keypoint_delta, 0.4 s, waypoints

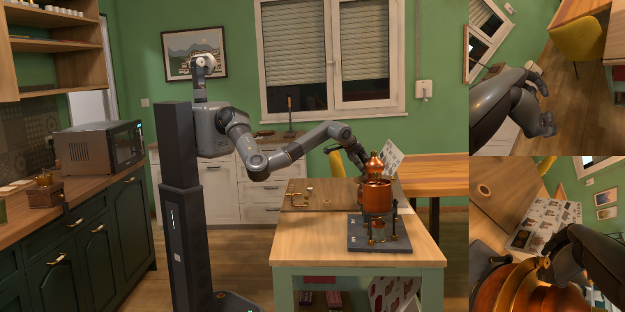R 502 456 1772, 44 88 -16, 34 0 94, 26, tips 17 26 123, 25 68 124, 6 68 124, -13 40 65. L -43 408 2620, 0 100 0, -81 0 -59, 17, tips 17 -23 108, 26 -69 109, 6 -44 75, -13 -40 67. Base. Camera 1464, -2 20 98, 100 8 0

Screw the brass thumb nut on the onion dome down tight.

R501500505496500497499500486t501506500i500497500m500498500r500500502 L500500500501499499501499499t500501500i500500500m500500500r500500499 B500500500
